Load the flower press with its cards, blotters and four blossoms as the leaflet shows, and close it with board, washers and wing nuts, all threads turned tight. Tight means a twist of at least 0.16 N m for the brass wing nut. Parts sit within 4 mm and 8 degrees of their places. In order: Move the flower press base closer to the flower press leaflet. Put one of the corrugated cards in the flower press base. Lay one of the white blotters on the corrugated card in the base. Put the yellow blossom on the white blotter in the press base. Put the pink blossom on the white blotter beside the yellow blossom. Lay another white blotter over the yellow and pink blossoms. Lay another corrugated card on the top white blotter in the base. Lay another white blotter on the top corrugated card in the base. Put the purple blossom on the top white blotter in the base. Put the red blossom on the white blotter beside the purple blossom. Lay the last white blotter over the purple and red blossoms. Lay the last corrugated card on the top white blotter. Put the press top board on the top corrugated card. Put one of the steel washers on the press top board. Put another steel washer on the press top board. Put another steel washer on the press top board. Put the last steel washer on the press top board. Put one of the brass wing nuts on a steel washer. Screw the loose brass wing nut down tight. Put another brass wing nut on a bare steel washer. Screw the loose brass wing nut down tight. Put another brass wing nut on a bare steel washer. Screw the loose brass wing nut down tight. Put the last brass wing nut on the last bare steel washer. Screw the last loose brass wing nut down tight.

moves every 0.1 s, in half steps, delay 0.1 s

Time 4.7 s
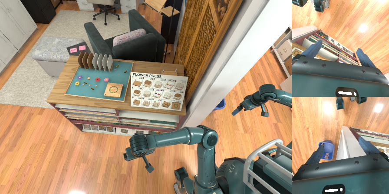C559 R650700348501600500405501469110e720659323 L498691285499600500405500470110e569657298

hold
R500496500 L500496500
R500486500e500486500 L500486500e500486500
R500474500e500472500 L500474500e500472500
R500464500e500462500 L500464498e500462500
R500454500e500458500 L500454500e500458498
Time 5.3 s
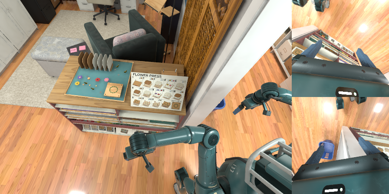C559 R650694348501600500405501469110e720653323 L498686285499600500405499470110e569652298

R500448500e498456498 L500448500e498456498
R500454500e500458500 L500454500e498460498
R500460500e500460500 L500460500e500460500
R500462500e500460500 L500462500e500460500
R500460500e500460500 L500460500e500460500
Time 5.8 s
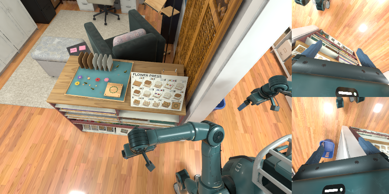C559 R650681348501600500405501469110e719642323 L498673285499600500405499470110e568640298

R500460500e500460500 L500460500e500460500
R500462500e500462500 L500462500e500460500
R500462500e500462500 L500462500e500462500
R500462500e500462500 L500462500e500462500
R500462500e500462500 L500464500e500462500
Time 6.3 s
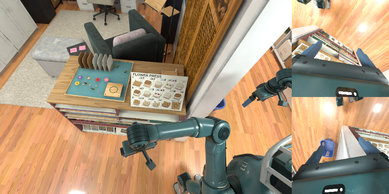C559 R650670348501600500405501469110e719631323 L497662285499600500405499470110e568629298

R500462500e500462500 L500462500e500462500
R500464500e500462500 L500462500e500462500
R500468500e502462502 L500466500e500464502
R500474500e502464502 L500476500e503466504
R500488500e502480502 L500488500e503480504
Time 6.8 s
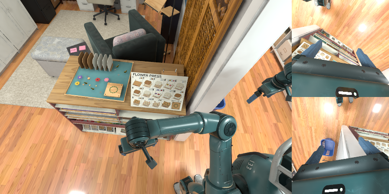C559 R650661348501600500405501469110e720620323 L498653285499600500405500470110e569619298

hold
hold
hold
hold
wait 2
L497500496
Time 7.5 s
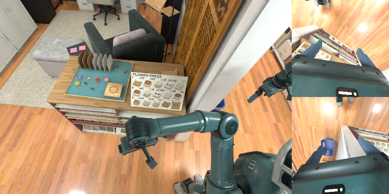C559 R650661348501600500405501469110e720620323 L498652285499600500405499470110e569618298

L493500493498498502500
L488498488497496505500e491508506
L483496485495496505500e487514508
L480496481493496505500e483514509
L477494476491494508500e481516510
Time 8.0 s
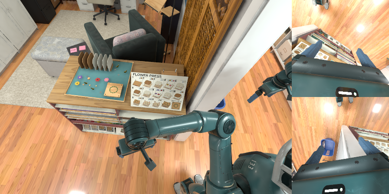C559 R650661348501600500405501469110e720620323 L494652282496600497406495467110e565621300

L474492472490494510500e479518510
L472490469488494510500e476522513
L469488463484492513500e472526513
L466484460480492514500e470530514
L467480457478492514500e466534513
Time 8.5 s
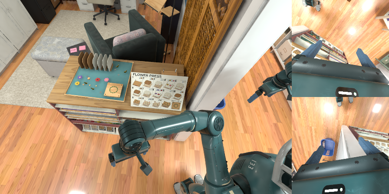C559 R650661348501600500405501469110e720620323 L487649273486598484409481463110e558627303

L467474455477492517500e464538513
L469468453473492517500e461542511
L471462455469492518500e461546511
L475456456465494519500e459550510
L478448461461494520500e461554507
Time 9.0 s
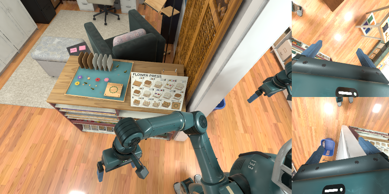C559 R650661348501600500405501469110e720620323 L478640260473587458417457464110e547639306

L482440471457494518500e460556504
L486434478450494518500e455562500
L492430491448496516500e459566498
L495428507444496517500e456570492
L500426522438496516500e455570488
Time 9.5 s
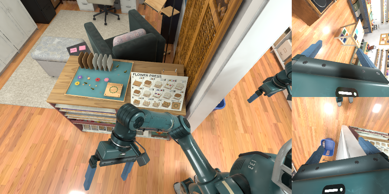C559 R650661348501600500405501469110e720620323 L474622255464554424428432486110e536656305

L504428542435496512500e460572483
L508434562431496511500e459574477
L509444582427494510500e460578469
L511456602424492508500e465574466
L518470617420490507500e464568462
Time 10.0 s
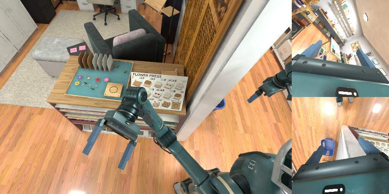C559 R650660348501600500405501469110e720620323 L476604272465491407436430531110e525676299

L532484628418482507500e464566452
L554496636415468514500e466556449
L586506644415452524500e470544451
L619518644422440539500e473528456
L637530635434436551500e476514462
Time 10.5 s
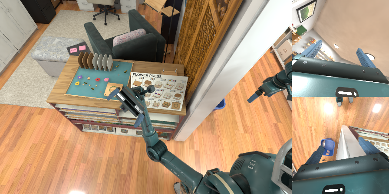C559 R650661348501600500405501469110e720620323 L493603310497423437428457555110e516690286

L642548626448438559500
L637564612459448565500
L632578605466454569500
L627592600469462575500
L619604591472470579500
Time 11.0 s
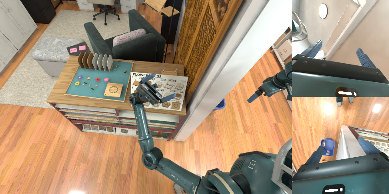C559 R650661348501600500405501469110e720620323 L530621343566426489435436540110e512688281

L614614584473476582500
L604620576473480584500
L588622565473484584500
L566620557476484586500e498440513
L540616549479484583500e500434512
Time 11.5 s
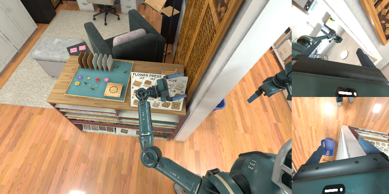C559 R650661348501600500405501469110e720620323 L557655364598495517487416552110e511677283

L512608541481482581500
L488598533482482577500
L466586525483480570500e505444507
L452574517481480563500e507444503
L445560508479478553500e509448502
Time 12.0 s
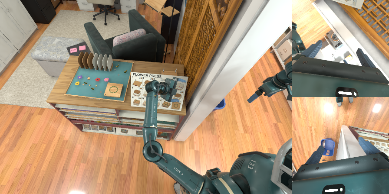C559 R650660348501600500405501469110e720619323 L555683373573564526532435568110e513662285

L442550503476476545500e511458504
L440538495475476537500e511462504
L443532488475476531500e511464502
L444526484477474527500e511464502
L446518482476472523500e513466502
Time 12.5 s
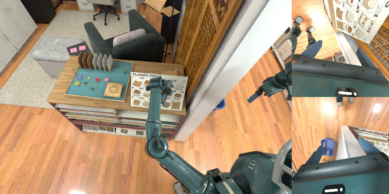C559 R650661348501600500405501469110e720620323 L539695372538590520534466588110e516651286

L447512479477472521500e513470502
L449508479481472518500e510474500
L454502480483474516500e510476500
L455498478485474515500e510474500
L457496480487476515500e508480499
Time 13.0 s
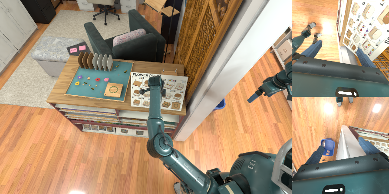C559 R650661348501600500405501469110e720620323 L524697366517598509512488599110e519644286

L462496481488478514500e508482499
L466494484490482512500e508484500
L471492485492484510500e508486499
L475494486494486509500e506488499
L480494490496488509500e504490497
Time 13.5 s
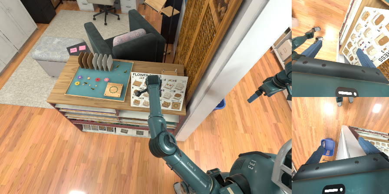C559 R650661348501600500405501469110e720620323 L515695362504600502494498600110e520640286

L484496493497492505500e502494500
L489496494498494502500
L495498497498496502500
hold
hold
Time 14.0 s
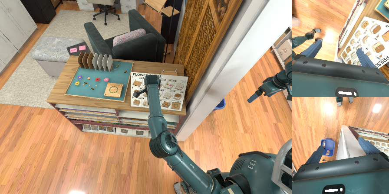C559 R650661348501600500405501469110e720620323 L512694360500600500487500599110e521639285

hold
B500501499
B501503496
B502506493
B502509489
B503512486
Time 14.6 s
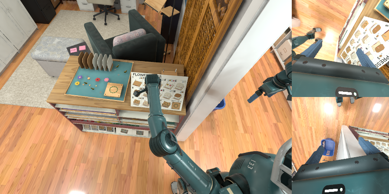C559 R650661348501600500404501470110e719620321 L512694362500600500489500599110e519639288

B504515483
L498500500 B505518480
B506520476
B506522474
B507525471
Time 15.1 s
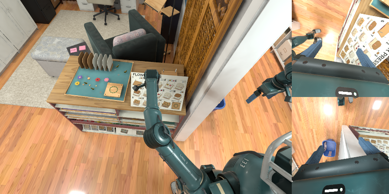C559 R648661346501600500402501478110e714620314 L511694371500600500497500600110e512639297

B508527468
B508528466
B509530464
B509532463
B510534461
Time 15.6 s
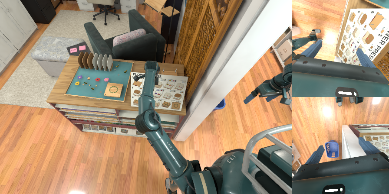C559 R644661343501600500400501491110e706620303 L512694386500600500510500600110e503639313

B510535459
B511536457
B511536456
B511537456
B511538455
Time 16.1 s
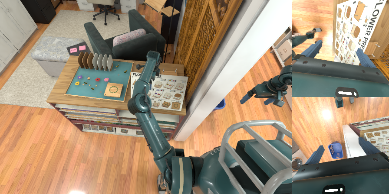C559 R639661341501600500400501507110e693620290 L516694405500600500526500597110e495639334

B511539455
B511538455
B512538455
B512537456
B511537456
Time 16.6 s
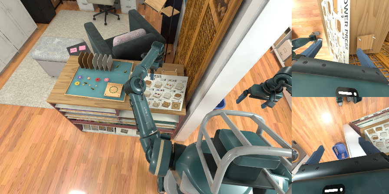C559 R633661339501600500403501525110e678620280 L523694424500600500542500591110e491639358

B510536457
B510535459
B510534460
B510533461
B509530464
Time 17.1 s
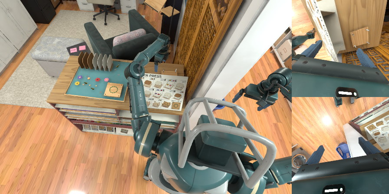C559 R628661339501600500408501540110e662620273 L533694440500600500556500583110e490639380

B508529466
B507527469
B507524471
B507522474
B506520476
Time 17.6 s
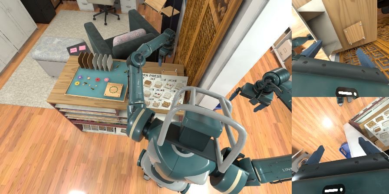C559 R624661339501600500414501551110e650620270 L542695451500600500566500575110e492639396

B505518479
B504515483
B503512486
B502509489
B501506493
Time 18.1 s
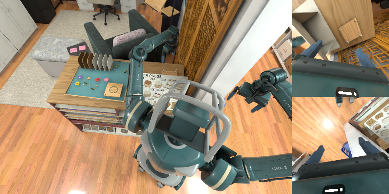C559 R621661339500600499418501557110e644620268 L548695457500600500572500570110e494639405

B501503496
hold
hold
hold
hold
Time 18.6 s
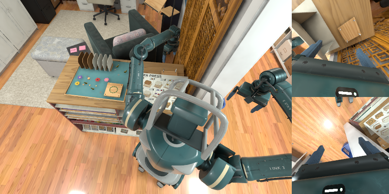C559 R621661339500600499418501558110e643620268 L549694458500600500572500569110e494639406

L498530500500500500489e491520508
L498562500500500500474e485540517
L498580500e487542517
L498586500500500500468
L498592498
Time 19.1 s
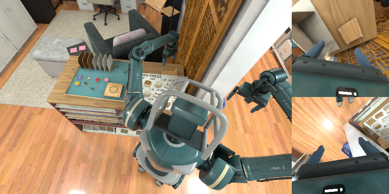C559 R621661339500600499418501558110e643620268 L548708458500600500572500569088e492647409

L498590500500500500471
L498592500
L498590500500500498474
L498590498
L498588498502500500483
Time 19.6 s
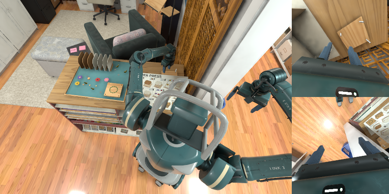C559 R621661339500600499418501558110e643620268 L548734458500600499572500569043e493659411

L498578500
L498560500
L500532500
hold
hold
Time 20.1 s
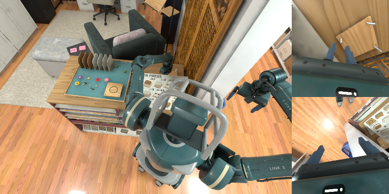C559 R621661339500600499418501558110e643620268 L547750458500600500572500569030e495666412

L500500500
L498504500
L498524502
L499544506
L501550504
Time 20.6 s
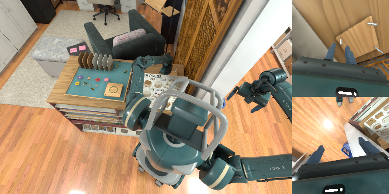C559 R621661339500600499418501558110e643620268 L547755458500600500572500569030e496669412

L500546502
L500530500
L500516500
hold
hold
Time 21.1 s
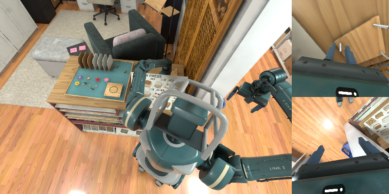C559 R621661339500600499418501558110e643620268 L547762458500600500572500569030e498674412

L500500500500500500470
hold
hold
hold
hold
hold
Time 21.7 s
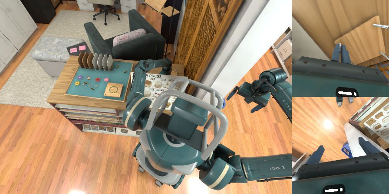C559 R621661339500600499418501558110e643620268 L547762458500600500572500569005e499674412

L500498500
L500492500
L500484500
L500474502
L500472502
L500480500502500498500
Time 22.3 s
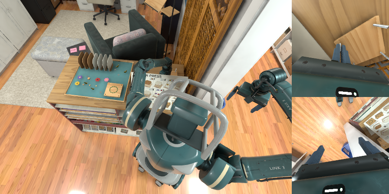C559 R621661339500600499418501558110e643620268 L547758458499600500572501569005e497671412

hold
hold
hold
L502498500502500498500 B499501500
B498504500
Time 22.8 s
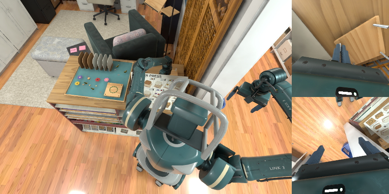C559 R621661339500600499418501558110e643620268 L547757458500600500572500569005e497670412

B495509500
B492514500
B490518500
B488521500
B485525500
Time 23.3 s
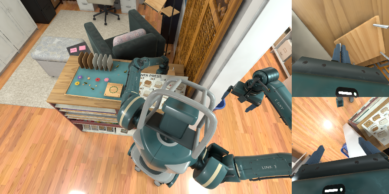C559 R612661340500600499418501558110e634620269 L538757459500600500572500569005e487670413

B483528499
B482531499
B481534500
B481535500
B480536500
